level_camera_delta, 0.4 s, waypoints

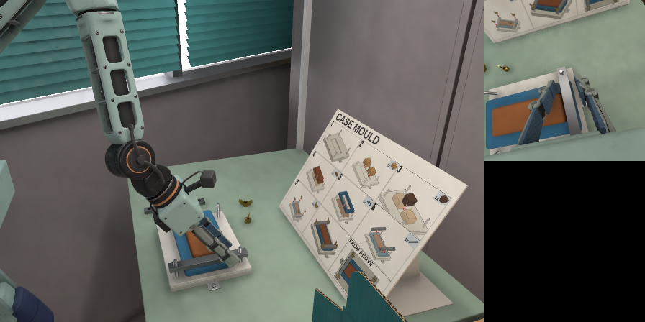R -39 508 659, 55 82 18, 31 1 -95, 44. Base. Camera 568, 0 42 91, 100 1 0

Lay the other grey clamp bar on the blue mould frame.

R492463515500500500501 B500500500
